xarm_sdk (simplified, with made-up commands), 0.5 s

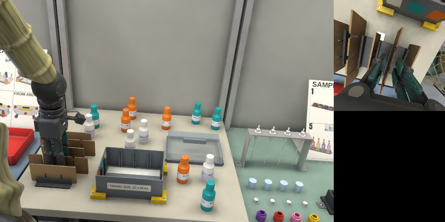R 608 -312 62, 0 0 -100, -93 38 0, 26. Camera -192 -316 639, 81 -34 -47, -35 -93 7
arm.set_servo_cartesian([608.3, -312.3, 61.6, 179.9, -0.1, -112.3])
arm.set_gripper_position(197)

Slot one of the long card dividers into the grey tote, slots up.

arm.set_servo_cartesian([608.4, -312.5, 61.9, 180.0, -0.1, -112.3])
arm.set_gripper_position(15)
